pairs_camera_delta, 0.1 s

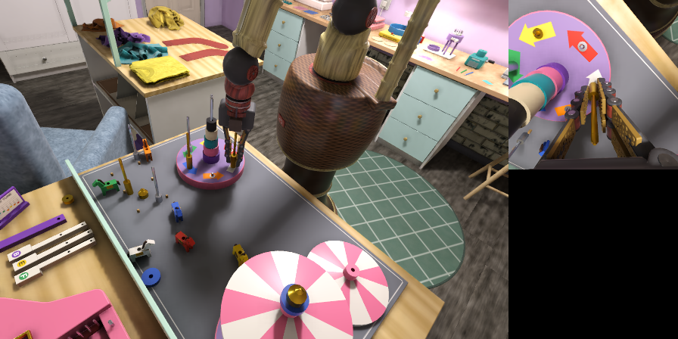R -61 -37 808, -11 71 70, 99 11 4, 15. Camera 618, 12 -71 -70

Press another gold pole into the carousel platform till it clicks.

position x=+2 y=+0 z=+2 rotation rx=+0.2 ry=-0.1 rz=+0.1 grip=+14
